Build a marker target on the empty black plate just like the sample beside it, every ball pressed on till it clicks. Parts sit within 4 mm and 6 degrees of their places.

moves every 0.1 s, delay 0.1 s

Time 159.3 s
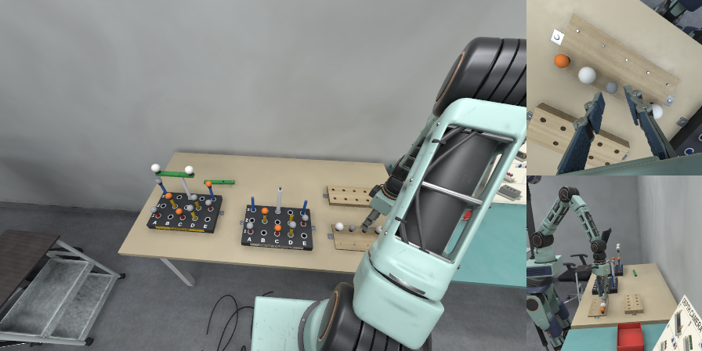C547 R605670347499600500424500436038e572527312

R500502500
R499501500
hold
hold
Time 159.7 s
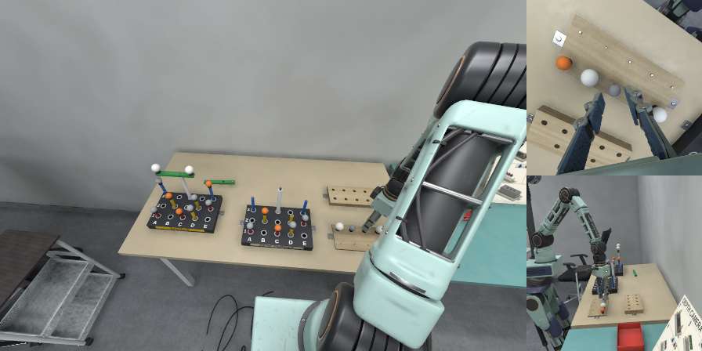C547 R606671347500600500424500436038e573528312

R500505500
R500511500
R499516499
R499517499
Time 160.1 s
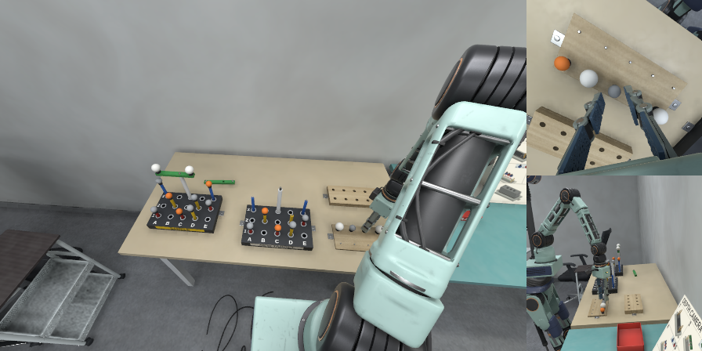C547 R606674347500600500424500436038e574529313

R500514500
R501510500
hold
R500501500
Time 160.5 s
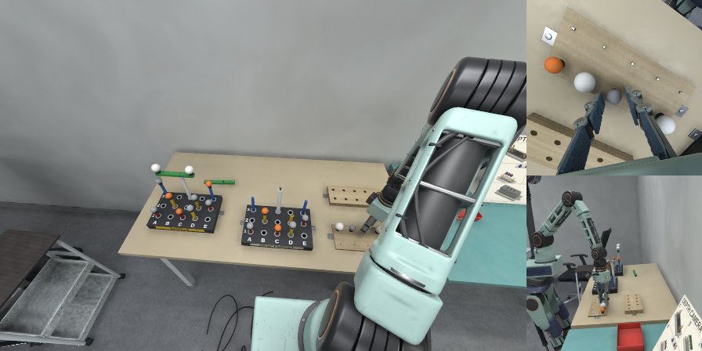C547 R605680347500600500424500436038e576533316

hold
R500500500500500500462
hold
hold
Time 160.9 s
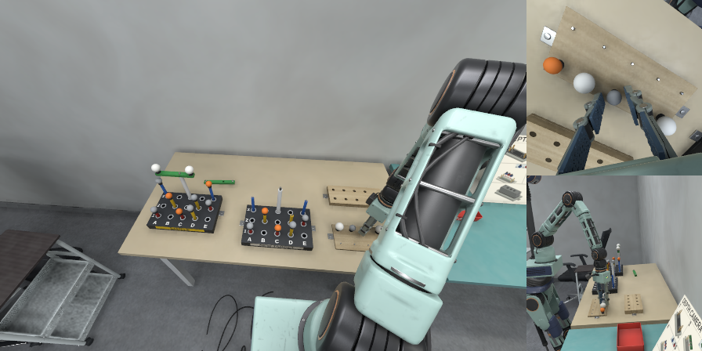C547 R605680347500600500424500436037e576533316

hold
hold
hold
R500497500
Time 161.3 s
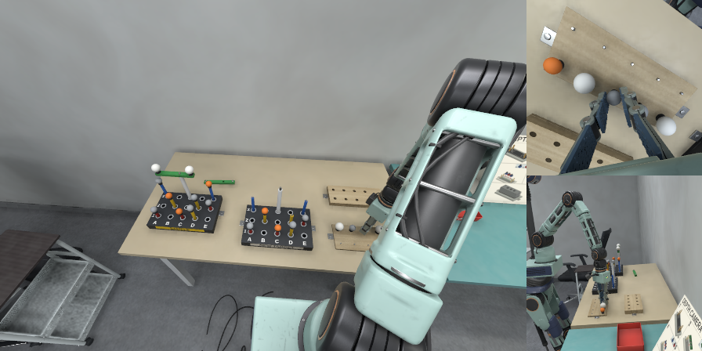C547 R605680347500600500424500436022e576533316

R500493500
R499486500
R496479500
R490474501
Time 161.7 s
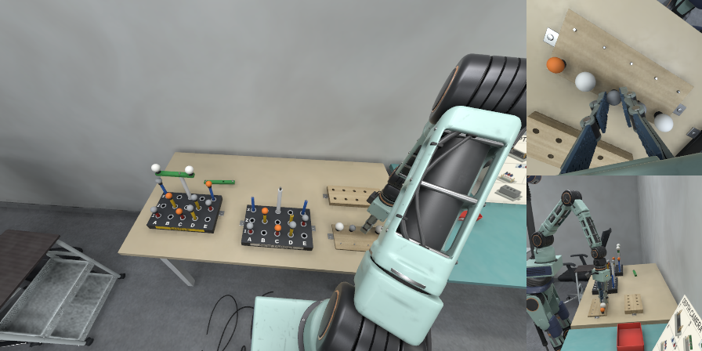C547 R605677347500600500424500436022e575531314

R481472502
R471475503
R461481503
R455487504
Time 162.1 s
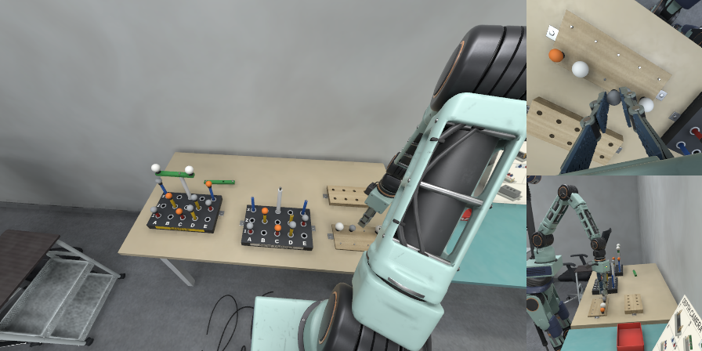C547 R597665348500600501423501436022e566522309

R451490504
R448491504
R447492504e468492496
R447492505
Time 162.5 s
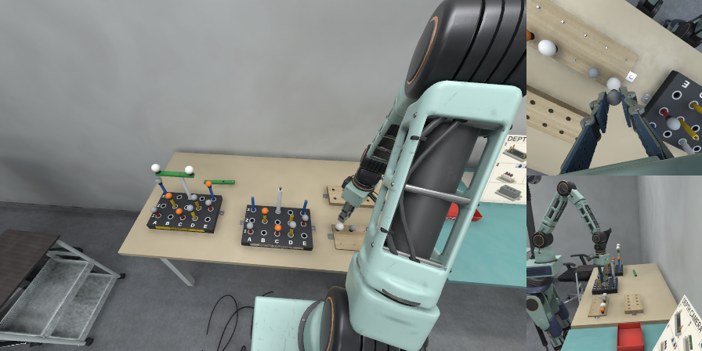C547 R576660349501600501424501436022e553517307

R447492505
R449492504
R448492504
R451494504
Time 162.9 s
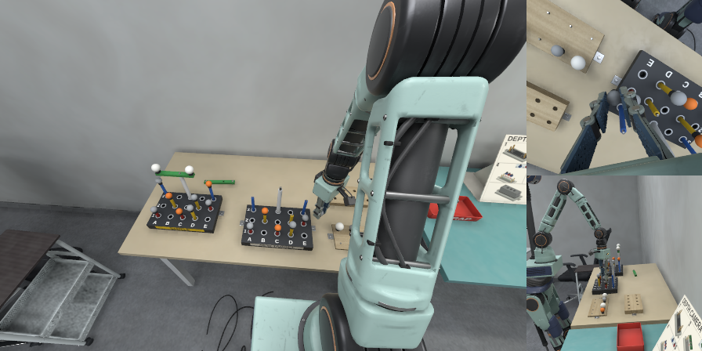C547 R553657351501600500423501436022e540514304

R458498503
R468501503
R477502502
R487503501
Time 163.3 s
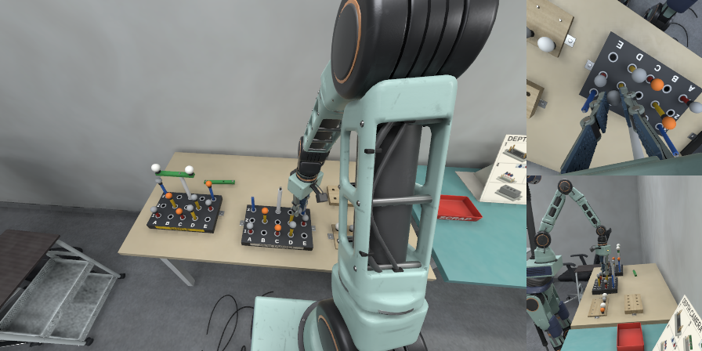C547 R535655353501600500424501436022e531513303

R495503501
R499503500
hold
R500500500
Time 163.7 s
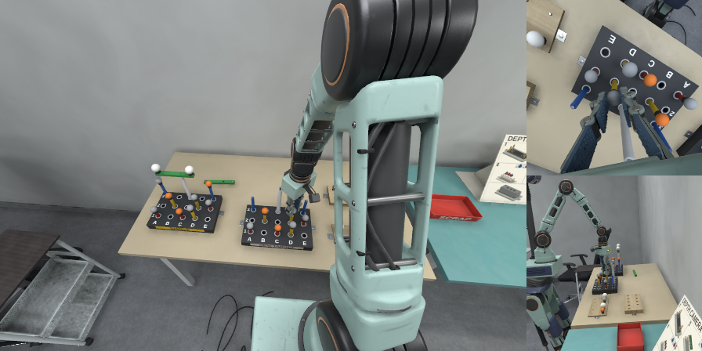C547 R531657353500600500423500436022e530514304

hold
hold
R499502500
R499503500
R500503500
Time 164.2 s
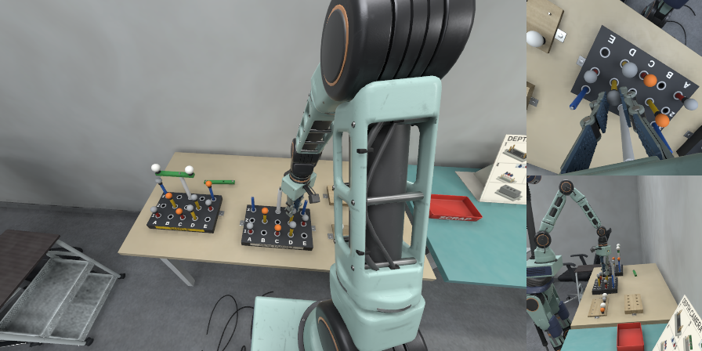C547 R531657353500600500424500436022e530514304

R500504500
R500504500
R500504500
hold
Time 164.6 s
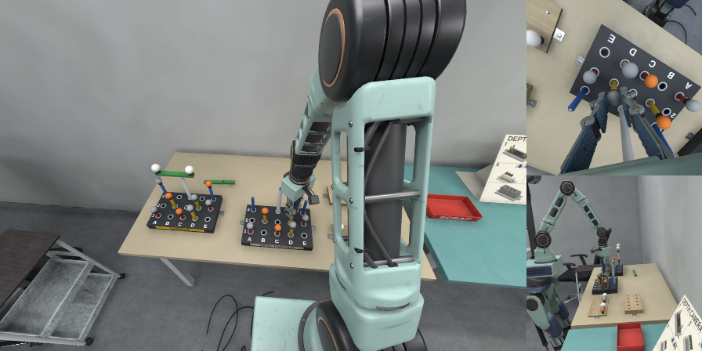C547 R531659353500600500424500436022e530515305

hold
hold
R500503500
R500506500
R500507500
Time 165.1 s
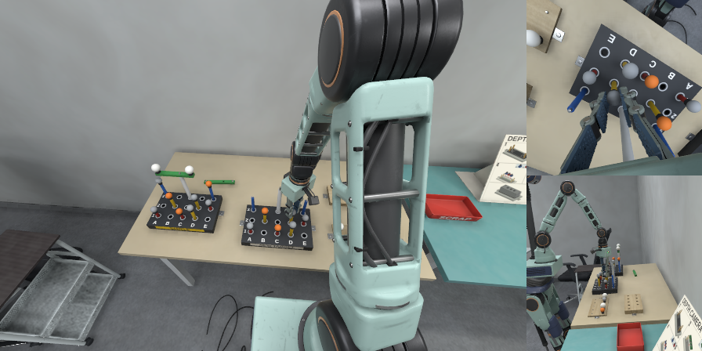C547 R531660353500600500424500436022e530515306

R500508500
R500508500
R500508500
hold
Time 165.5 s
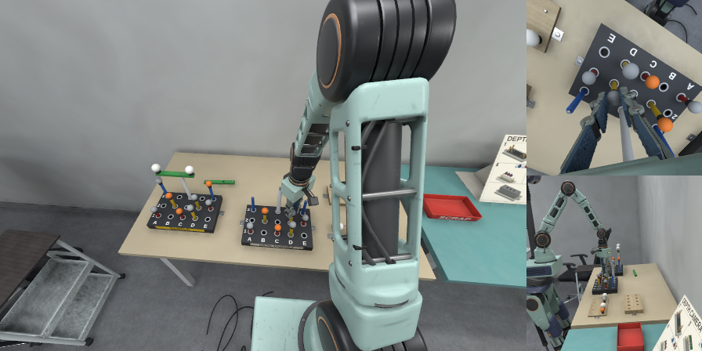C547 R531660354500600500424500436022e529516308

hold
R500504499
R500501499500500500516
hold
R500500500
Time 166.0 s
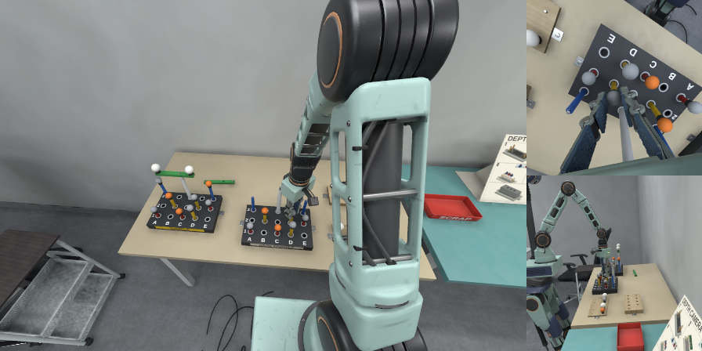C547 R531660353500600500424500435028e530516307

hold
hold
R500496500
R500490500
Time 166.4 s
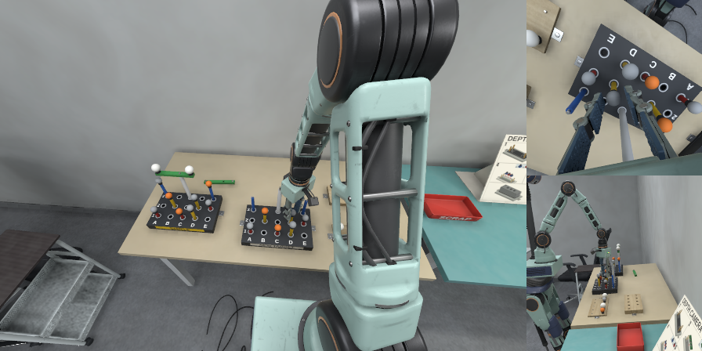C547 R531660353500600500424500436038e530516307

R501481500
R502475500
R508472500
R516474499
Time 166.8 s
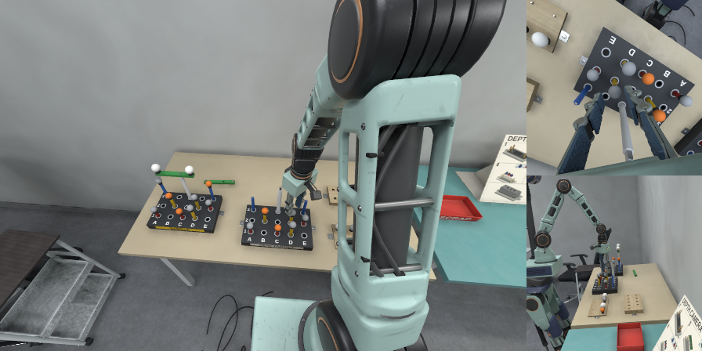C547 R531651353500600501424500435038e530512301

R526483498
R534494497499500500500
R542504497
R549510497e514504510
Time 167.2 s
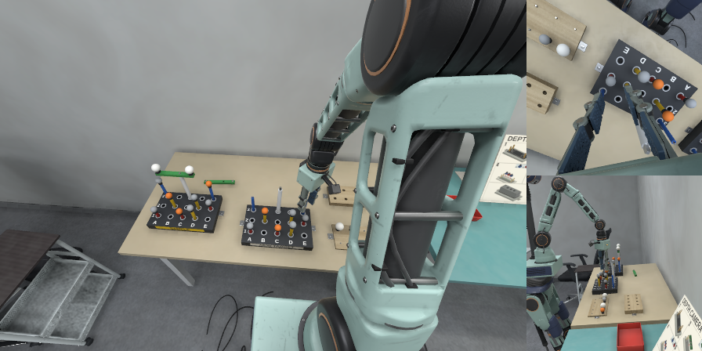C547 R544645352500600500424500435038e535509295

R551513496
R550513496
R551513496
R551514496
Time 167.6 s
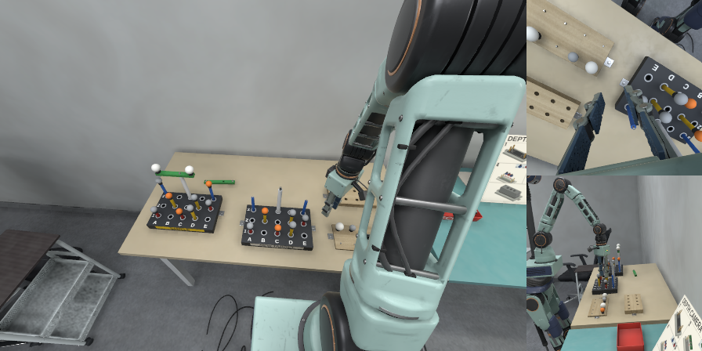C547 R566651350499600500424499436038e543511300

R550514495
R551513496
R550513496
R551514496
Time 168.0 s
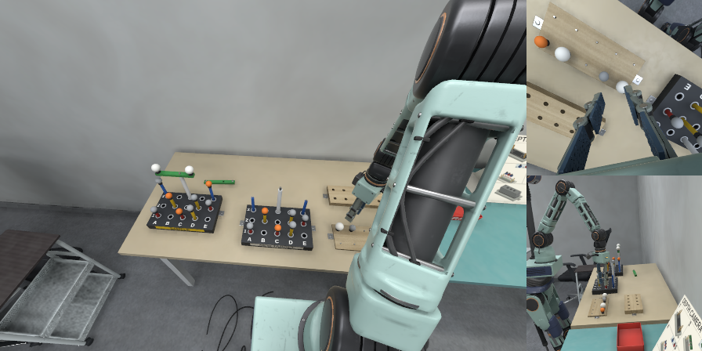C547 R588656348499600500424499435038e555516305

R551513495
R549512496
R549513496
R549514496e528519506
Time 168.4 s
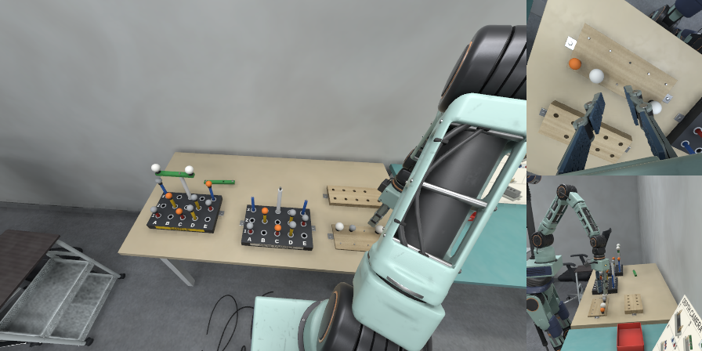C547 R611662346499600500424499435038e569523309

R542514496e524518505
R534513498e521517504
R525511499e516514503
R516509499e510510502
